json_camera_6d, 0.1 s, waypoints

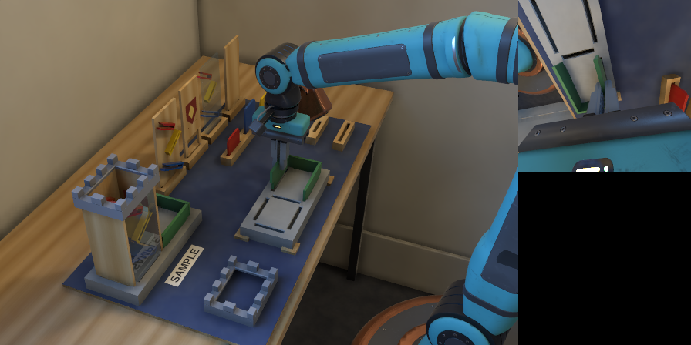R 45 -21 1297, 0 80 60, -93 -23 30, 5. Camera 842, 0 -80 -60
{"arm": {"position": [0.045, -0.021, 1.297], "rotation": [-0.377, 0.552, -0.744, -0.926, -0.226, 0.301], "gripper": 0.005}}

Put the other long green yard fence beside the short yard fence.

{"arm": {"position": [0.044, -0.017, 1.302], "rotation": [-0.378, 0.554, -0.742, -0.926, -0.231, 0.298], "gripper": 0.000}}
